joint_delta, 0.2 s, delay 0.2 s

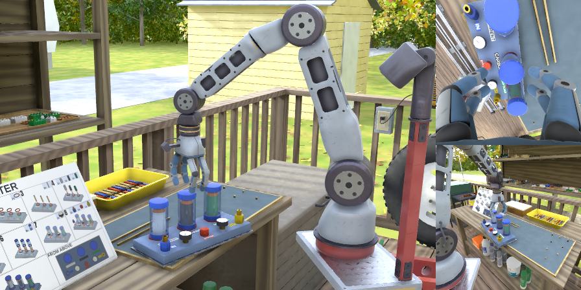R joints 27 14 116 0 49 38, 719 -205 182, 1 0 -100, 43 -90 0, 69, tips 19 -43 146, 18 43 146, -18 43 146, -18 -43 146. Torso joints 319. Base. Camera 914 1265 670, -18 -95 -24, -98 18 1

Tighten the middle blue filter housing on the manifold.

R496477518500508162501t500500500i500500500m500500500r500500500 B500500500
